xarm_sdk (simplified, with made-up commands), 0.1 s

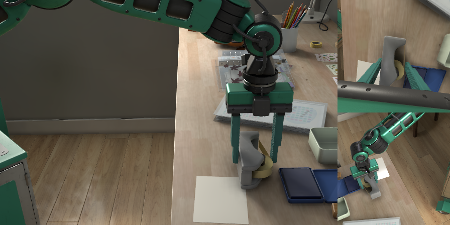R 746 542 40, -1 0 -100, 70 71 -1, 72. Camera 1215 -126 569, -66 59 -46, 68 73 -4
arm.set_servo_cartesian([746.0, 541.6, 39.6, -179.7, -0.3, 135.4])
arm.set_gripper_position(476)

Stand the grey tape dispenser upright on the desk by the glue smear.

arm.set_servo_cartesian([745.3, 542.4, 43.6, -180.3, -0.1, 135.4])
arm.set_gripper_position(409)
